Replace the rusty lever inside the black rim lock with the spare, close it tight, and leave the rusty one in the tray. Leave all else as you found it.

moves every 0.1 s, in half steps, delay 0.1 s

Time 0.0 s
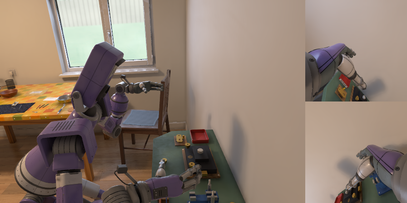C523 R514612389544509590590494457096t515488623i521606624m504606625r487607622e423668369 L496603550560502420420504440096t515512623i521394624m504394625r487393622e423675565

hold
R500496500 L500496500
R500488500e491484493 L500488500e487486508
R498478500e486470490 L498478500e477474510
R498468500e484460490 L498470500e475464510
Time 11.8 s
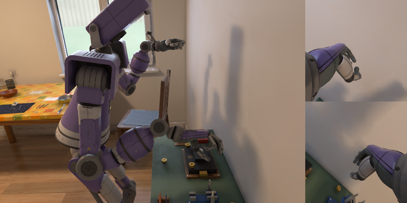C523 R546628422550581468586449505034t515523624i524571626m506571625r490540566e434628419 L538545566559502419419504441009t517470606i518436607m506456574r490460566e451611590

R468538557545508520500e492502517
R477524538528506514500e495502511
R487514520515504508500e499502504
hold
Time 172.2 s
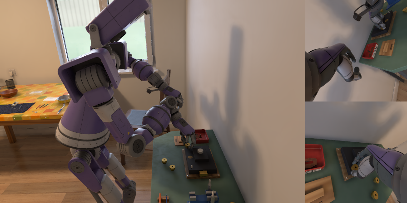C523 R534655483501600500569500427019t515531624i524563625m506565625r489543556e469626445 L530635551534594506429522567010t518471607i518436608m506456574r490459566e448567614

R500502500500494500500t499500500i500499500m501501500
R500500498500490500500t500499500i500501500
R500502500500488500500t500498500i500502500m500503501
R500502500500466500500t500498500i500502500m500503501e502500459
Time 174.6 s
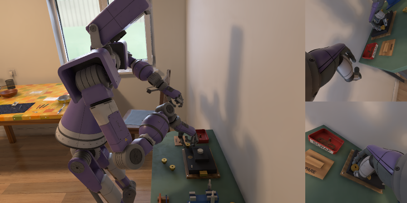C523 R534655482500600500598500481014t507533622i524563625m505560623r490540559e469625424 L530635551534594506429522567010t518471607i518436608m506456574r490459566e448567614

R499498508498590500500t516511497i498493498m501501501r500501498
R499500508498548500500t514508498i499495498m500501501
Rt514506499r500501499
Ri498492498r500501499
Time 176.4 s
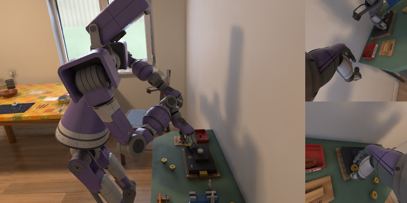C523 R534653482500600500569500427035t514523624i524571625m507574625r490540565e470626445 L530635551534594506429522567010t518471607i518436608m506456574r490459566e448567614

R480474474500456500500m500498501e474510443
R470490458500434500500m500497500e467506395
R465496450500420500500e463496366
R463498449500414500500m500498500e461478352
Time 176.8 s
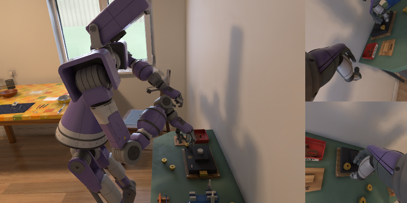C523 R529649476500600500590500456035t515522624i524571625m507573625r490540566e466628434 L530635551534594506429522567010t518471607i518436608m506456574r490459566e448567614

R463500451500414502500e465460351
R463500451500416502500e469440351
R463502449502416502500
R462502447502414502500
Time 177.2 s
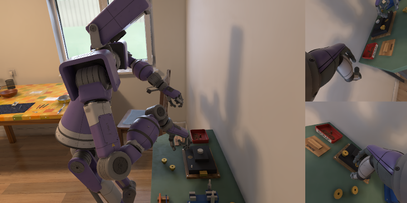C523 R521649466500600499599500517034t515522624i524571625m507571625r490540566e459620403 L530635551534594505429522567010t518471607i518436608m506456574r490459566e448567614

R463502449502414502500
R467512454500422500500
R474528459500434500500
R483540468502454502500
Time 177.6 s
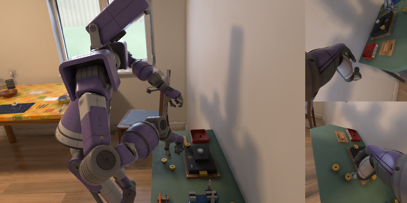C523 R513650456501600499572500569034t515522624i524571625m507571625r490540566e455599378 L530635551534594506429522567010t518471607i518436608m506456574r490459566e448567614

R494542483502476502500
R499532492
R500516498500498500500
hold
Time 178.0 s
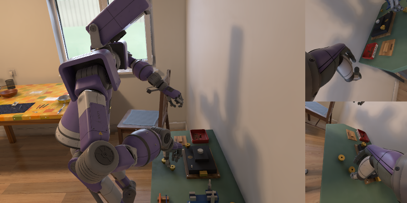C523 R512658452500600500560500580034t515522624i524571625m507571625r490540566e455593374 L530635551534594506429522567010t518471607i518436608m506456574r490459566e448567614

hold
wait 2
R500514502
R500528502t500503500i500497500m500497500
R500530502t500505500i500495500m500495500
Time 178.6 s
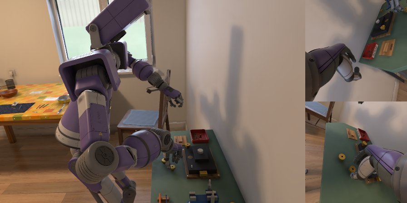C523 R512660453500600500560500580034t515522624i524571625m507571625r490540566e455593375 L530635551534594506429522567010t518471607i518436608m506456574r490459566e448567614

R500526500t500505500i500495500m500494500
R500516500t500505500i500495500m500494500
Rt500504500i500496500
Rt500503499i500498499m500498499
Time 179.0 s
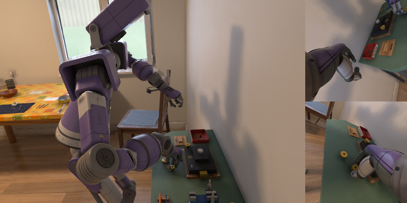C523 R512664453500600500560500580022t515528624i524565625m507564626r490540566e455596376 L530635551534594506429522567010t518471607i518436608m506456574r490459566e448567614

Rt501512496i499495498m499494497r500500498
Rt502519494i499492497m499491496r500500497
Rt502519494i499491497
R500498500t502520494i498490497m500490496r500500497
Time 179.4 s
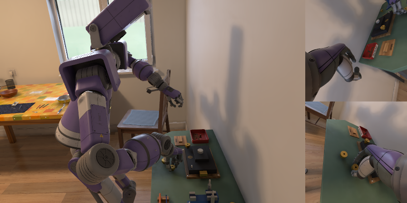C523 R512664453500600500560500580018t515530624i524563625m506563625r490541563e455596376 L530635551534594506429522567010t518471607i518436608m506456574r490459566e448567614

R500488500i498490497r500500497
R500474500
R500456500t501518494r500500497
R502444498500494500500t501516495i499491498m499491497
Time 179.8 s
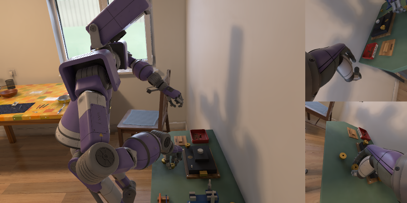C523 R512661453500600500560500580018t515531624i524563625m506563625r490541560e455595375 L530635551534594506429522567010t518471607i518436608m506456574r490459566e448567614

R511440494500470500500t501515495m499492497r500501497
R521450491498442502500t501516495
R531468488498422502500m500491497
R535486487500412502500r500501499
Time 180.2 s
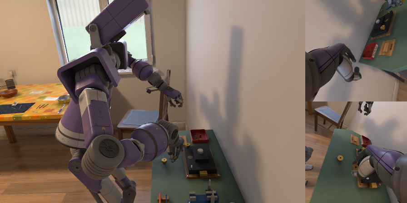C523 R515649451500600499535501594018t515531624i524563625m506563625r490541557e460588373 L530635551534594506429522567010t518471607i518436608m506456574r490459566e448567614

R535496487502410502500t501515496m500492497
R535498489502408500500t501513496i499493498r500501499
R533498489502408500500t501512497m500493497
R533500487500410500500t501512497i499494498m500494498
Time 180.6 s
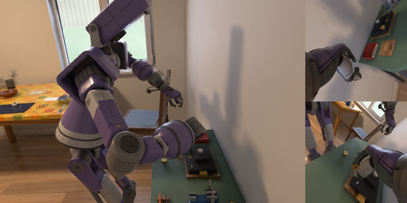C523 R522648449500600500470500595018t515530624i524563625m506563625r490543556e474590379 L530635551534594506429522567010t518471607i518436608m506456574r490459566e448567614

R535500487498410500500t501511497
R535500487498408500500i499495498m500495498
R533500487498414500500t501510497
R529502488498418500500
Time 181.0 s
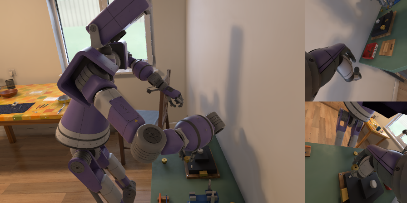C523 R529648446500600501418499558019t515530624i524563625m506563625r490543556e490592392 L530635551534594506429521567010t518471607i518436608m506456574r490459566e448567614

R523510491498438498500t501512497e546482542
R515516494498460498500t501513496i499494498m500494497e532478526
R507512495498480498500t501515496m500493497e518486512
Rt501516496i498492498m500492497
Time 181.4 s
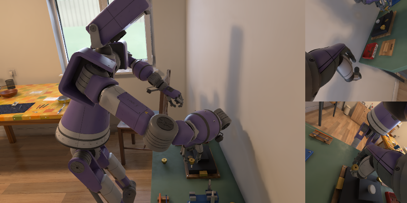C523 R533650444500600500402500522018t515530624i524563625m506563625r490543556e500589402 L530635551534594506429522567010t518471607i518436608m506456574r490459566e448567614

Rt502517495
R500498500500500500500
Rt502515496
Rt501514496i499493498
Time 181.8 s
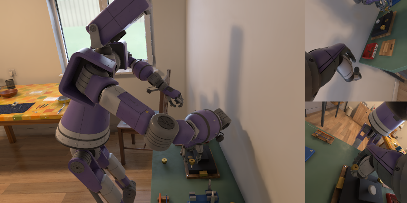C523 R533650444500600500402500520018t515530624i523563625m507563625r490543556e501588402 L530635551534594506429522567010t518471607i518436608m506456574r490459566e448567614

Rt501512496m499493497
Rt501512497m499494498
R500502500t501511497i499494498
R500504500t501512497m500494498
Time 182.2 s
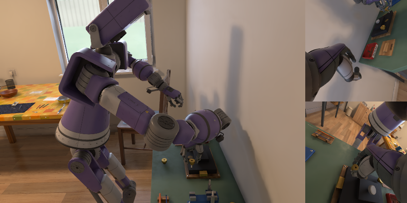C523 R533650444500600500402500520018t515530624i524563625m506563625r490543556e501588402 L530635551534594506429522567010t518471607i518436608m506456574r490459566e448567614

R500508500
R500510500
R500512500
R500514500
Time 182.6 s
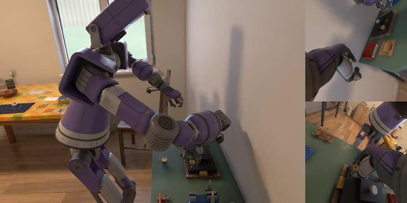C523 R533652444500600500402500520018t515530624i524563625m506563625r490543556e501589403 L530635551534594506429522567010t518471607i518436608m506456574r490459566e448567614

R500514500
hold
hold
hold
R500502500500546500500
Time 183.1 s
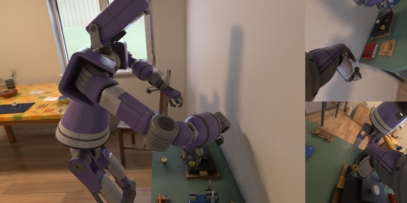C523 R533654444500600500402500520018t515530624i524563625m506563625r490543556e501590403 L530635551534594506429522567010t518471607i518436608m506456574r490459566e448567614

R500502500500594498500
R500502498500614500500e440506432
R500500498502614500500
R500500498502614500500
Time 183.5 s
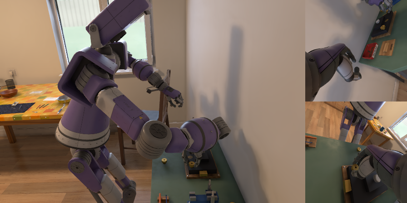C523 R533654444500600499426501567018t514530624i524563625m506563625r490543556e493591394 L530635551534594506429522567010t518471607i518436608m506456574r490459566e448567614

R500502498500618500500
R500502498500614500500
R500502498502608498500
R500502498502602498500
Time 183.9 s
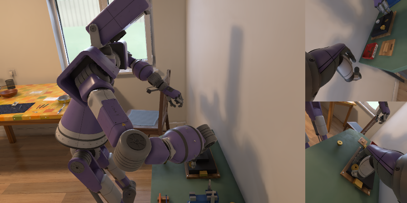C523 R533654444500600499499501600018t514530624i524563625m506563625r490543556e477590381 L530635551534594506429522567010t518471607i518436608m506456574r490459566e448567614

R498500500502598500500e444504477
R498500502500596500500e437542501
R498502502500598498500e429580528
R500502500500606498500e432596552
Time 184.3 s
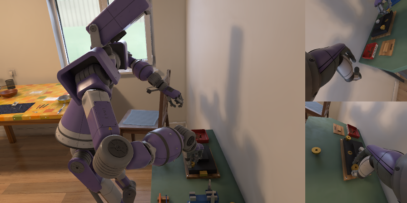C523 R532654444499600499565501576018t514530624i524563625m506563625r490543556e464592376 L530635551534594506429522567010t518471607i518436608m506456574r490459566e448567614

R500500498500612498500
R500500500500616498500
R500500500500618498500
R500500500498618500500t503511497
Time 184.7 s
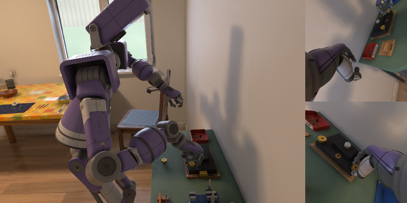C523 R533654444500600500600500507018t514530624i524563625m506563625r490543556e454612390 L530635551534594506429522567010t518471607i518436608m506456574r490459566e448567614

R500500500498620500500e525568634
R500500500498614500500t501507498i499496499m500496498
R500500502498602500500t500502500i500499500m500499500
R502498502498590500500t499500500i500501500m500501500e527522625
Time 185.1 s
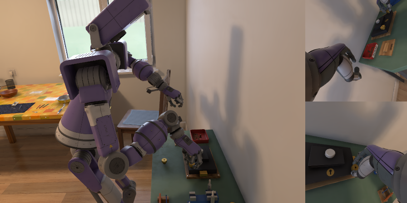C523 R533654444500600501572500430019t515529624i524563625m506563625r490543556e457626416 L530635551534594506429522567010t518471607i518436608m506456574r490459566e448567614

R500498502498568500500t499499500i500502500m500502500e511516622
R498500502498534502500t501499500i500503500m500503500
R498502500498484502500t501499500i500503500m500503500
R500500498500430500500t501497500i500505500m500505500r500499502
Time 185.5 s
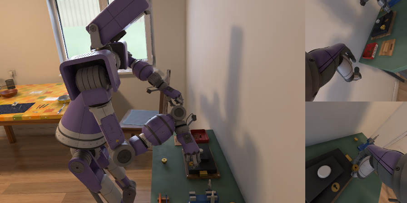C523 R533654444500600500531500405023t514527625i524565625m506565626r490543556e460629437 L530635551534594506429522567010t518471607i518436608m506456574r490459566e448567614

R498498498500396500500i500504500r500499505
R498496500500384500500m500502500r500499506e454478371
R498498502502382500500r500499506
R498500500502384500500r500499505
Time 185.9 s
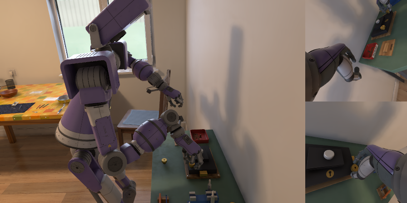C523 R533654444500600499581500442031t515525625i524570625m506570626r490541560e452628419 L530635551534594506429522567010t518471607i518436608m506456574r490459566e448567614

R500498500502382500500r500499504
R500498500502382500500
R500498500502386500500
R500500500502390502500
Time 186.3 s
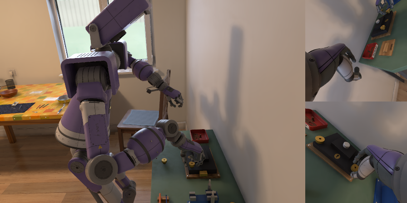C523 R532654444500600499597500523031t515524625i524570625m506570626r490540566e451614392 L530635551534594506429522567010t518471607i518436608m506456574r490459566e448567614

R502498500502390502500e566412438
R502498498504392501500e575424461
R503498495502396502500
R503498495502390500500
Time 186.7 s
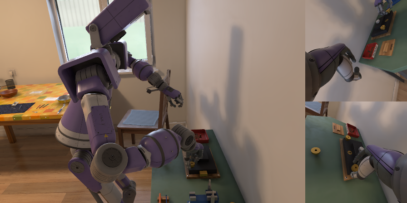C523 R532654444500600499552501585031t515524625i524570625m506570626r490540566e463597379 L530635551534594506429522567010t518471607i518436608m506456574r490459566e448567614

R502496502504386499500
R502498502502384502500
R503498504500382502500e592496564
R503500504500384502500
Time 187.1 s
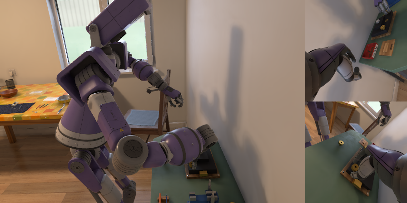C523 R533654444501600500474500597031t515524625i524570625m506570626r490540566e479597387 L530635551534594506429522567010t518471607i518436608m506456574r490459566e448567614

R502500502498386500500t500505500i500497500m500496500
R500502502498386500500t500506500i500496500m500495500
R500500502498400500500i500496500m500494500e559472550
R500500500498442500500t500503500i500496500
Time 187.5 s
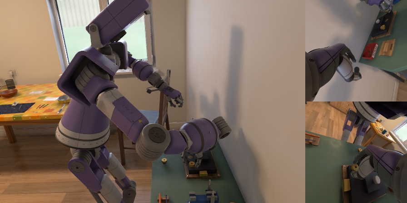C523 R533654444501600501411500545024t515528625i524567625m506567626r490540566e495595401 L530635551534594506429521567010t518471607i518436608m506456574r490459566e448567614

R500498498498480500500t500503499i499500500m500499499
R500500498t501515495i499494498m500493496r500500498
Rt503525491i498489497m499489495r500500497
R500500498500514500500i499489497m499488495
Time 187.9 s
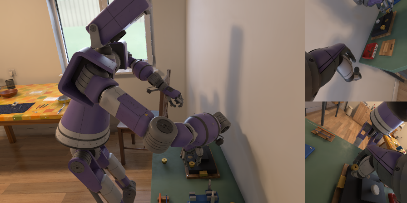C523 R533654444500600500402500520020t514530624i523565625m506564625r490540565e500592404 L530635551534594506429522567010t518471607i518436608m506456574r490459566e448567614

R500500498500556500500t504525491i499488497m499487495r500500497
R498500498500594500500t504523491m500488495r500500497
R497500496500614500500t504522492i498489496m500490496e438508432
R497500496500618500500t504520493i498491497m501492497r500500497
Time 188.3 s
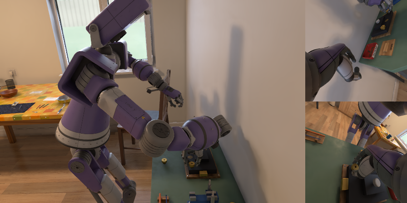C523 R533654444500600500415500553017t514531624i524564625m505563624r490540561e495593399 L530635551534594506429522567010t518471607i518436608m506456574r490459566e448567614

R498500498500618500500t504517494i498492497
R498500498502614500500t504516495m500493497r500501497
R498500498502612500500t504515495i499493498
R498500498500612500500
